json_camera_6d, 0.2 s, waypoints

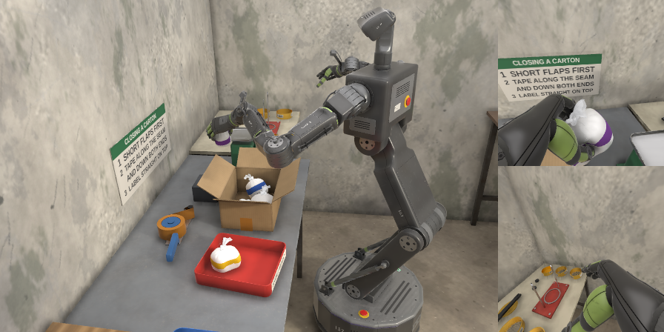R 361 -441 2166, -67 53 51, 17 -57 81, 96, tips 15 -14 122, 21 108 124, 4 108 124, -12 108 121, -28 106 101. L -123 -144 1814, -6 45 89, 100 6 4, 52, tips 14 -9 124, 21 -75 125, 4 -76 126, -13 -76 121, -28 -71 109. Base. Camera 959, -5 -89 -45
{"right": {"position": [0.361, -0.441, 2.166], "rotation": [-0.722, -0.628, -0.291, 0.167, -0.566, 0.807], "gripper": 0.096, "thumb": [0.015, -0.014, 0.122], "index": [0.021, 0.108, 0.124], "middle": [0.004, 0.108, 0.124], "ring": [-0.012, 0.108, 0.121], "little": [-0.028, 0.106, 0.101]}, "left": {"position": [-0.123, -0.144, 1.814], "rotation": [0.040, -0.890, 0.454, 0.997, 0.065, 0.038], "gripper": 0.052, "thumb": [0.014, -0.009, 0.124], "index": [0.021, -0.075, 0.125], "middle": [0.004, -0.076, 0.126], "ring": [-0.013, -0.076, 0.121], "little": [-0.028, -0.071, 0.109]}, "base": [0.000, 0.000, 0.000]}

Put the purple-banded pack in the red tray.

{"right": {"position": [0.361, -0.441, 2.165], "rotation": [-0.721, -0.629, -0.292, 0.168, -0.566, 0.807], "gripper": 0.096, "thumb": [0.015, -0.014, 0.122], "index": [0.021, 0.108, 0.124], "middle": [0.004, 0.109, 0.125], "ring": [-0.012, 0.108, 0.121], "little": [-0.028, 0.107, 0.101]}, "left": {"position": [-0.123, -0.146, 1.813], "rotation": [0.040, -0.890, 0.454, 0.997, 0.065, 0.039], "gripper": 0.040, "thumb": [0.016, -0.017, 0.124], "index": [0.021, -0.071, 0.125], "middle": [0.004, -0.072, 0.125], "ring": [-0.013, -0.075, 0.121], "little": [-0.028, -0.071, 0.109]}, "base": [0.000, 0.000, 0.000]}
